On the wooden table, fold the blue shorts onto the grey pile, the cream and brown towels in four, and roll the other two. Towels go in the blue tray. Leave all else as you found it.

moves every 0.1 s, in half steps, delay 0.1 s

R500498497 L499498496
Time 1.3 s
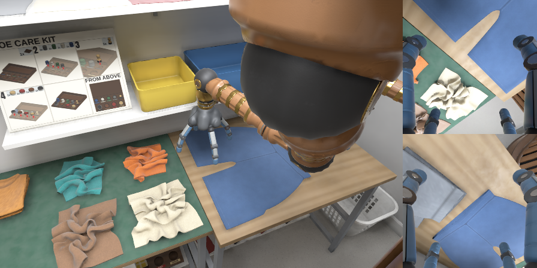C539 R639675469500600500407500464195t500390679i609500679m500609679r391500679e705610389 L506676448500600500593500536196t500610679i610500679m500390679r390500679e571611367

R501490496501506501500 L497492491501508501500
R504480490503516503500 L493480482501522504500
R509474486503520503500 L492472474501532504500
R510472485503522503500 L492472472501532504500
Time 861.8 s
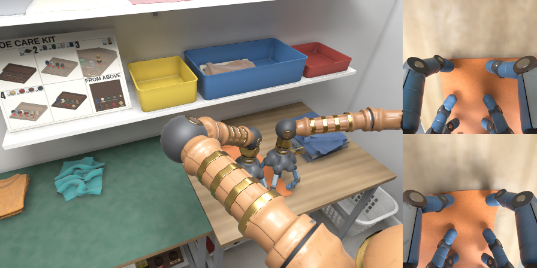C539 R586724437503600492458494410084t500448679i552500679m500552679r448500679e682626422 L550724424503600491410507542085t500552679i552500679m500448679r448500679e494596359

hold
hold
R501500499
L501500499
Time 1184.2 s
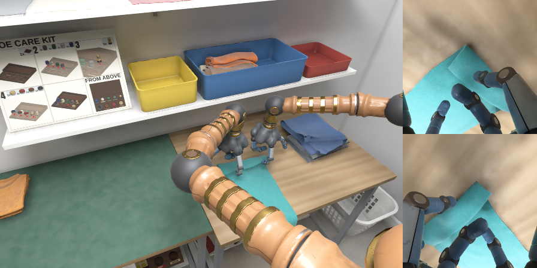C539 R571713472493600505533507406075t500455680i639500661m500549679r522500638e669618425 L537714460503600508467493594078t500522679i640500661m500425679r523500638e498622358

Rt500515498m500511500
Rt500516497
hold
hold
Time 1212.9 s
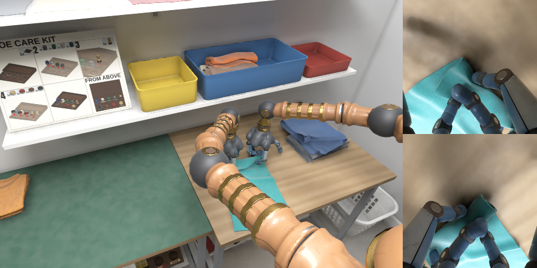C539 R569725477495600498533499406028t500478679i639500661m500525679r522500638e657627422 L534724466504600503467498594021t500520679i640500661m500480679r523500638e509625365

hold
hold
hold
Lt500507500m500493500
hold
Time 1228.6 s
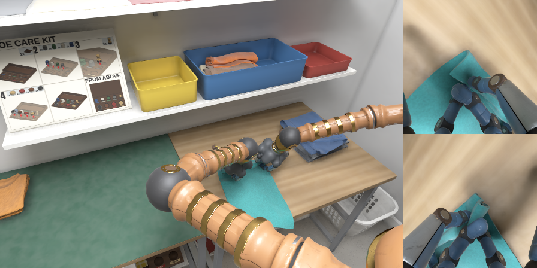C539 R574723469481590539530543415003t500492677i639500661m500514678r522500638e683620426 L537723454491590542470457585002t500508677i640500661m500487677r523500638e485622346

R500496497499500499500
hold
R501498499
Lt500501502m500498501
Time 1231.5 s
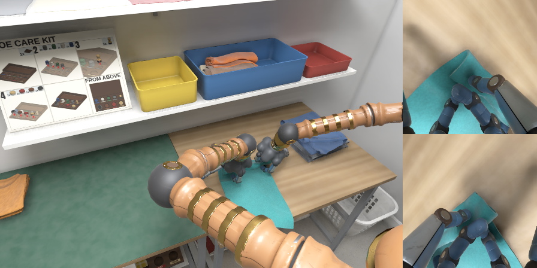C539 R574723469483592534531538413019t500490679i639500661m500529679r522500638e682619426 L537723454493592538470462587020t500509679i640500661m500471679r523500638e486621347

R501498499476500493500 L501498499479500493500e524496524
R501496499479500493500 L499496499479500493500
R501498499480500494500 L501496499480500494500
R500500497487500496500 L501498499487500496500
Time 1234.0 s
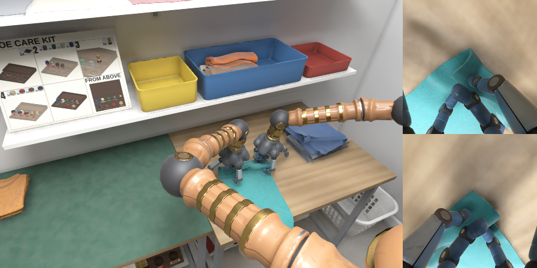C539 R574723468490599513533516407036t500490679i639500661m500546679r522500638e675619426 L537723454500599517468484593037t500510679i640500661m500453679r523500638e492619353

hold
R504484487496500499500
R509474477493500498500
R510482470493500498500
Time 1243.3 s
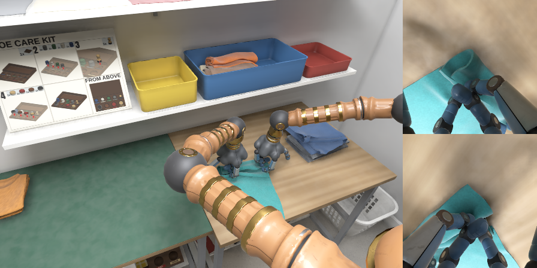C539 R575724464491599508533511406001t500500673i639500661m500520680r522500637e674617426 L536724454502599512467490594000t500500672i640500661m500481680r523500638e494618356

Lm500493500
Lm500493500
Lm500493500
Lm500493499
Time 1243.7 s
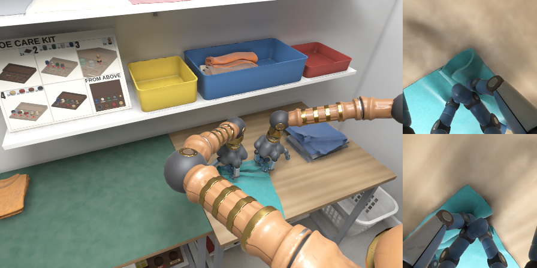C539 R575724464491599508533511406001t500500673i639500661m500520680r522500637e674617426 L536724454502599512467490594010t500502675i640500661m500473679r523500638e494618356

Lm500493499
Lm500493499
Lm500493499
Lm500491500
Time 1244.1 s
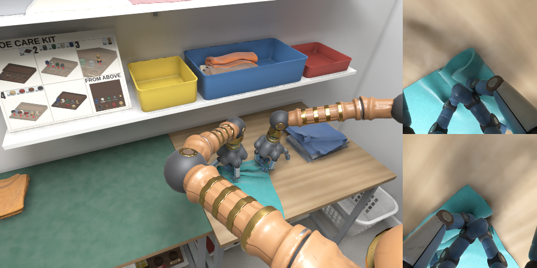C539 R575724464491599508533511406001t500500673i639500661m500520680r522500637e674617426 L536724454502599512467490594018t500503675i640500661m500466678r523500638e494618356

Lm500490501
Lm500489501
Rt500497502m500499498 Lm500489501
Rm500507500 Lm500490501
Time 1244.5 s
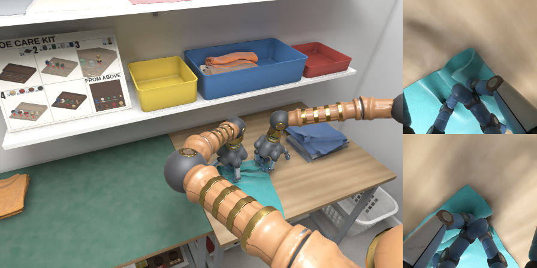C539 R575724464491599508533511406001t500500673i639500661m500520680r522500637e674617426 L536724454502599512467490594028t500503675i640500661m500455678r523500638e494618356

hold
Rm500507500
Rm500507499
Rm500507499
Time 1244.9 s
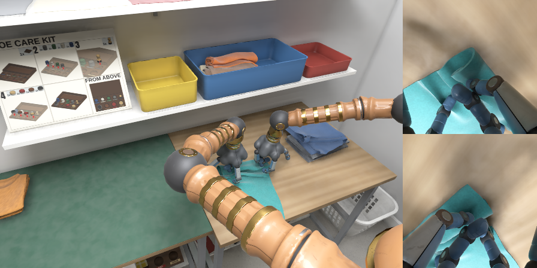C539 R575724464492599508533511406010t500497675i639500661m500526679r522500637e674617426 L536724454502599512467490594038t500503675i640500661m500446679r523500638e494618356

Rm500507499
Rm500507499
Rm500508499
Rm500509500
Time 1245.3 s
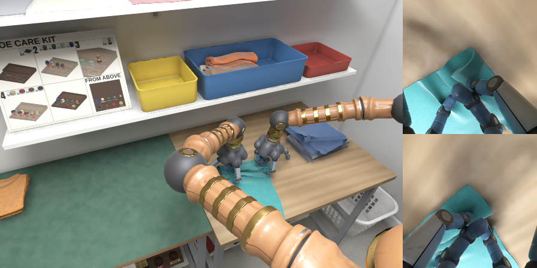C539 R575724464492599508533511406018t500497675i639500661m500534678r522500637e674617426 L536724454502599512467490594038t500503675i640500661m500446679r523500638e494618356

Rm500511501
Rm500512501
Rm500512501
Rm500509501
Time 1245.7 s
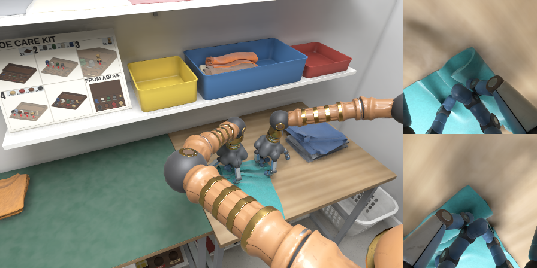C539 R575724464491599508533511406029t500497675i639500661m500545678r522500637e674617426 L536724454502599512467490594038t500503675i640500661m500446679r523500638e494618356

hold
R500488497497500500500 L501488499497500500500
R497462494493500498500 L504462499493500498500
R494450500490500496500 L504450507492500497500
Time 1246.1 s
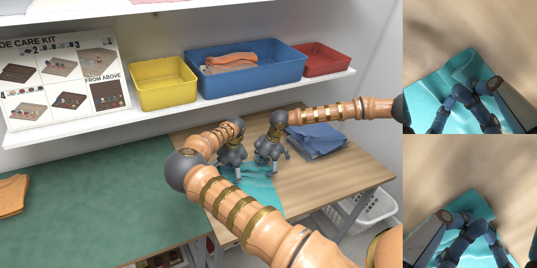C539 R574723464492599507533510406037t500497675i639500661m500553679r522500637e674617426 L536723454502599511467491594038t500503675i640500661m500446679r523500638e494618356

R491468517492500497500 L495468524492500497500e535494530
R488490534493498498500 L488490537492500497500e552508542
R485498539494498497500 L487496544493500498500e558516539
R488496534494500497500 L488496537496500499500e551516532
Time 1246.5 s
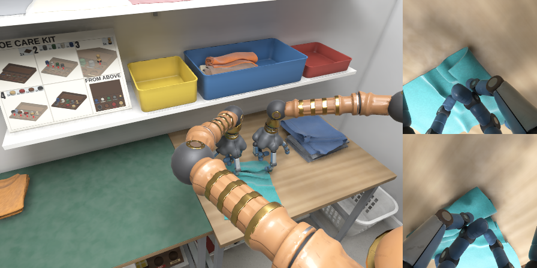C539 R572717467493600501533503406038t500497675i639500661m500554679r522500637e669616426 L535717459504600504467497594038t500503675i640500661m500446679r523500638e500616361

R494496514 L496498516
hold
hold
L500496497
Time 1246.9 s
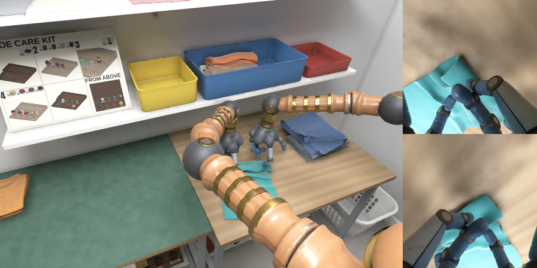C539 R571716472495600498534499406038t500497675i639500661m500554679r522500637e663617425 L533717464505600502467500594038t500503675i640500661m500446679r523500638e505617364

L500498500500500500500
Lt500507504m500490500
Lt500509501m500489500
L501498496t500509500m500489500
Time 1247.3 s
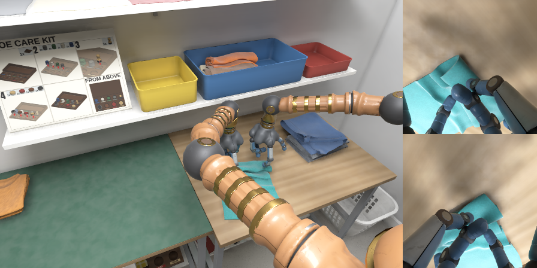C539 R571716472495600498534500406038t500497675i639500661m500554679r522500637e664617425 L533716464505600502467500594041t500504676i640500661m500444679r523500638e505617365

Lt500510500
Lt500511503
hold
hold
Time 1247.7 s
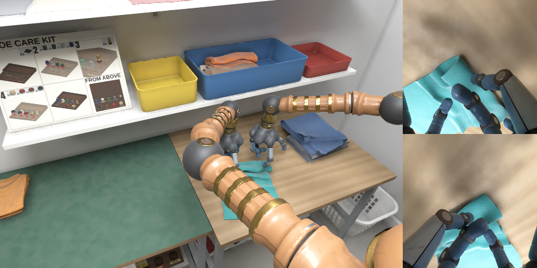C539 R571716472495600498534500406038t500497675i639500661m500554679r522500637e664617425 L533716464505600502467500594065t500518677i640500661m500434679r523500638e505617364

hold
Lt500501500
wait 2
Rt500490501m500513500
hold
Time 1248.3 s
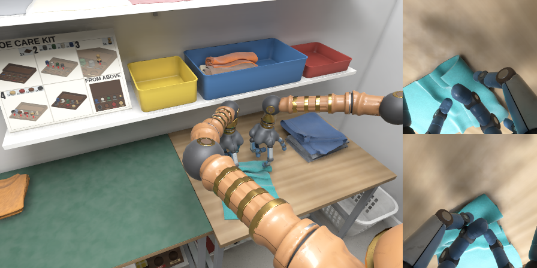C539 R571716472495600498534500406038t500497675i639500661m500554679r522500637e664617425 L533717464505600502467500594070t500522679i640500661m500433679r523500638e505617364

Rt500488502m500513500
Rt500488503m500510500
Rt500491503
hold
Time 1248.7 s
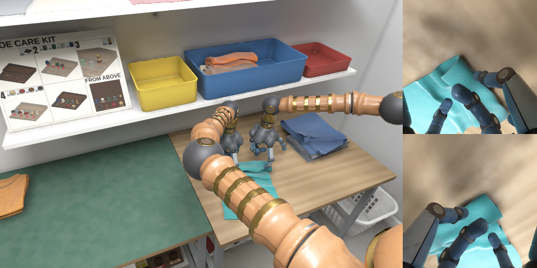C539 R571716472495600498534500406069t500481677i639500661m500570679r522500637e664617425 L533717464505600502467500594070t500522679i640500661m500433679r523500638e505617364

hold
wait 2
R502490473504500501500 L500488466504500501500
R501482446508500503500e531480506 L501480432508500503500
R501476435508500503500e530474507 L498476418508500503500e429472444
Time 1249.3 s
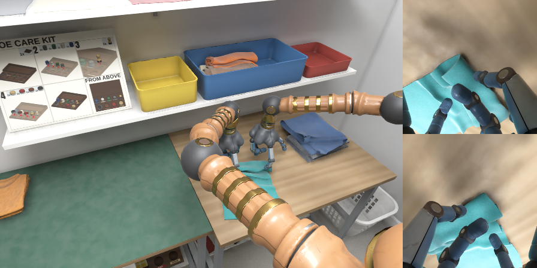C539 R571716470494600499533501406075t500478679i639500661m500572679r522500637e666616425 L533716462504600503467499594070t500522679i640500661m500433679r523500638e502616362

R501474438508500503500 L498476418507500502500e438474448
R501478441508500503500 L501478421507500502500e444476448
R502482439506500503500 L501482424507500502500
R505488436 L504488427
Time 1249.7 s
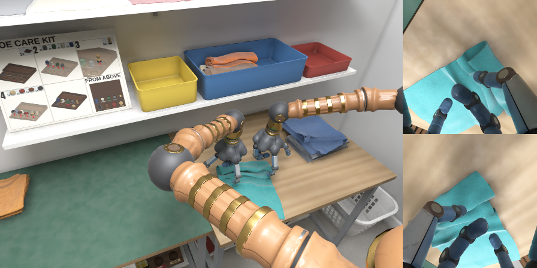C539 R571711456492599507533509406075t500478679i639500661m500572679r522500637e674609427 L533711444502599511467490594070t500522679i640500661m500433679r523500638e485608349

R509492435500500500500 L507492429
R511496431e508494500 L508496431e475494469
R511496431e504492501 L509498429e478490469
R511496431e503498500 L508496428e478494469
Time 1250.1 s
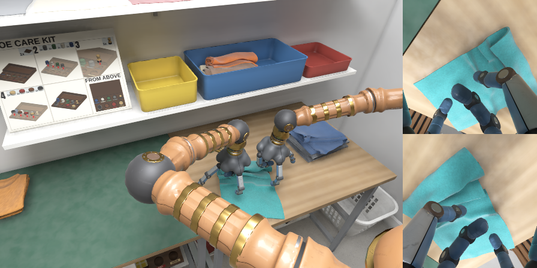C539 R572709442491599509533511406075t500478679i639500661m500572679r522500637e678607427 L534709429501599513467488594070t500522679i640500661m500433679r523500638e476605338

R512498432e503500500 L508496431e481492471
R512498432 L508496431e481496469
R509498432 L508498431e482496470
R509496432 L508498431e483494472
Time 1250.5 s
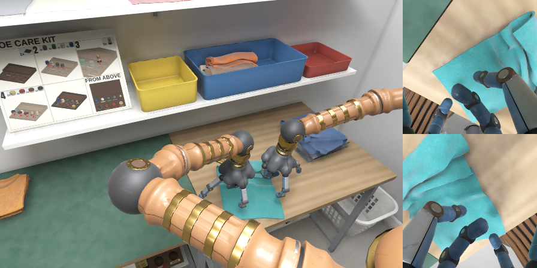C539 R575709427491599509533511406075t500478679i639500661m500572679r522500637e679605427 L536709413501599512467489594070t500522679i640500661m500433679r523500638e471603330

R511496436 L509498435e485500470
R506494460 L505494462e490500484
Le501500501
hold
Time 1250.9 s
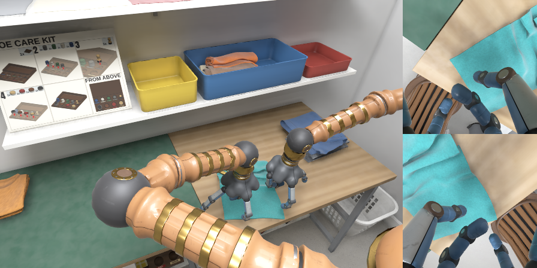C539 R576708414491599509533511406075t500478679i639500661m500572679r522500637e679604427 L537708401501599513467488594070t500522679i640500661m500433679r523500638e467601323

L504496501
hold
hold
hold
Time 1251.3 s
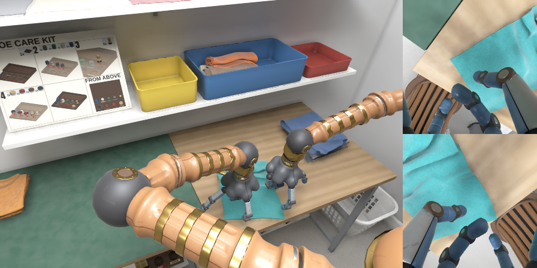C539 R576708414491599508533511406075t500478679i639500661m500572679r522500637e679605427 L537708401502599512467489594070t500522679i640500661m500433679r523500638e467601323

hold
hold
Lt500511499m500509501
hold
Lt500512500m500510501
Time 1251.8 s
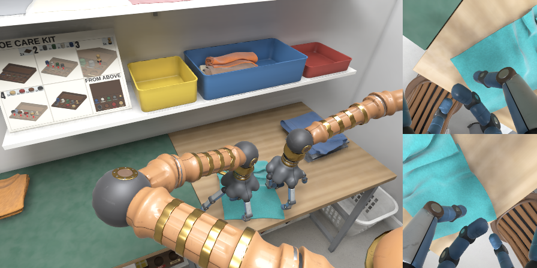C539 R576708414491599508533510406075t500478679i639500661m500572679r522500637e679605427 L537708401502599512467489594071t500525679i640500661m500434680r523500638e467601323

Lt500507501m500510501
Lm500511500
Lm500511499
Lm500512499
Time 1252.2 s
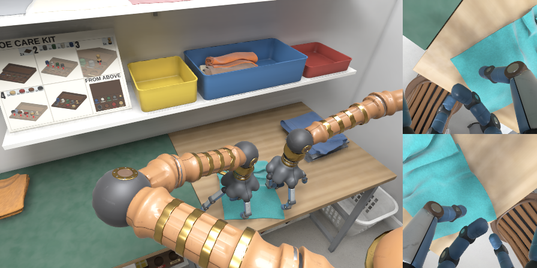C539 R576708414491599508533510406075t500478679i639500661m500572679r522500637e679605427 L537708401502599512467489594070t500537679i640500661m500448681r523500638e467601323

Lm500511499
Lm500509499
hold
hold
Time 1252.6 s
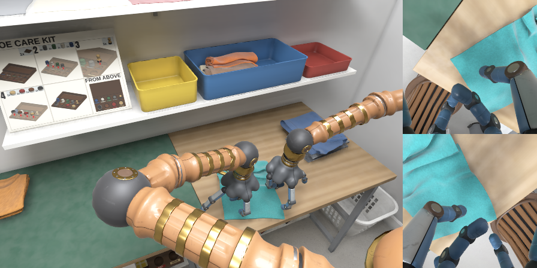C539 R576708414491599508533510406075t500478679i639500661m500572679r522500637e679605427 L537708401502599512467489594057t500537679i640500661m500461680r523500638e467601323

Rt500489499m500488500
Rm500490501
Rt500487500m500491501
Rm500491501
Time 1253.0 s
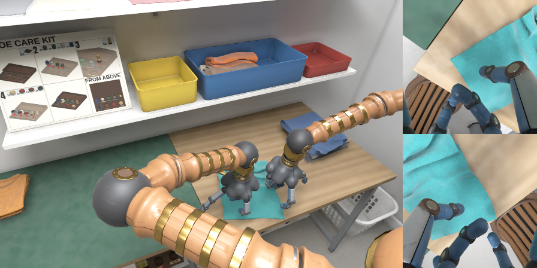C539 R576708414491599508533510406075t500470678i639500661m500565679r522500637e679605427 L537708401502599512467489594055t500537679i640500661m500463679r523500638e467601323

Rt500496501m500490501
Rm500490500
Rm500490500
Rm500489499
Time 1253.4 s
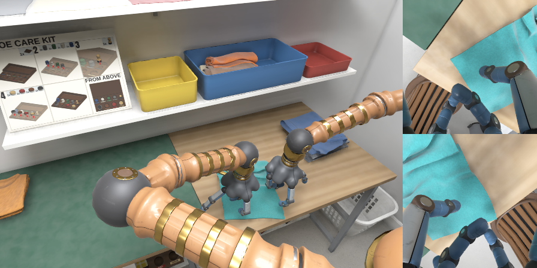C539 R576708414491599508533511406072t500463679i639500661m500554680r522500637e679605427 L537708401502599512467489594055t500537679i640500661m500463679r523500638e467601323

Rm500489499
Rm500489499
hold
hold
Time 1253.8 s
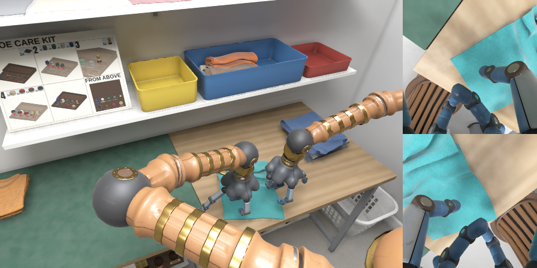C539 R576708414491599508533510406059t500463679i639500661m500542679r522500637e679605427 L537708401502599512467489594055t500537679i640500661m500463679r523500638e467601323

R504512490496510499500 L498510507497510500500
R506524483493520498500m500499500 L497524517493520498500
R506530483493524498500 L495528521490524498500
R506528483492524497500 L494526520490524498500
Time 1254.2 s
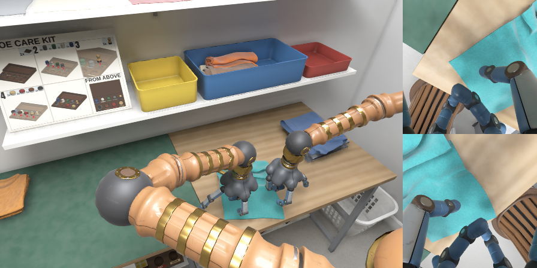C539 R577711412493600506526508404055t500463679i639500661m500538679r522500637e679608427 L537711402503600509474492596055t500537679i640500661m500463679r523500638e468603325

R506528480490524498500 L494526520493524498500
R504528482492522500500 L496528518493522498500
R504528487e497520497 L498528510
R504528496500504500500 L500528503499504501500
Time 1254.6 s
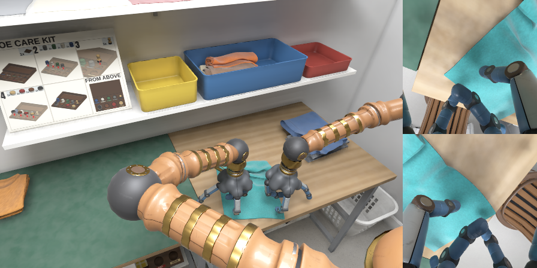C539 R577718408495600500508501400055t500463679i639500661m500537679r522500637e679615427 L535718407506600501493500600055t500537679i640500661m500463679r523500638e471607331

R503530497 L501530499
R501528499 L503528497
R501516499 L501514499
R501504499
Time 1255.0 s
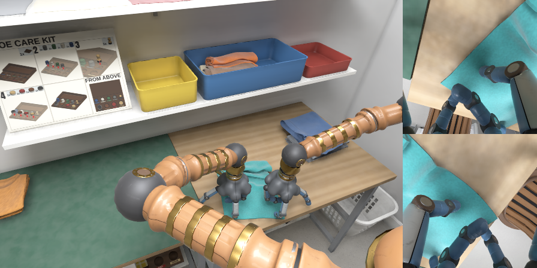C539 R577725408495600500506500400055t500463679i639500661m500537679r522500637e677618426 L535725407505600500495501600055t500537679i640500661m500463679r523500638e473611332

hold
hold
L501500499
R503500500
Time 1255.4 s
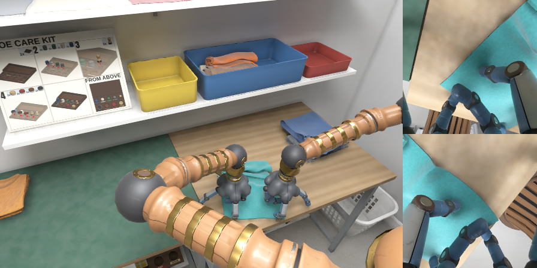C539 R577725408495600500506500400055t500463679i639500661m500537679r522500637e677619426 L535725407505600500494500600055t500537679i640500661m500463679r523500638e473612332

L504500499
R501500499
hold
hold
hold
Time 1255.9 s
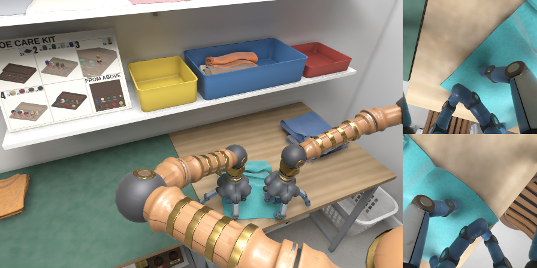C539 R577726408495600500506500400055t500463679i639500661m500537679r522500637e677619426 L535726407505600500494500600055t500537679i640500661m500463679r523500638e473612332

hold
L500498500
hold
hold
L501500499
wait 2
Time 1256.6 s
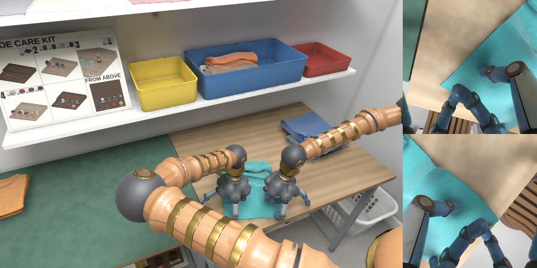C539 R577726408495600500506500400055t500463679i639500661m500537679r522500637e677619426 L535726407505600500494500600055t500537679i640500661m500463679r523500638e473612332

R501500499
R501502499 L501500499
hold
L501500499
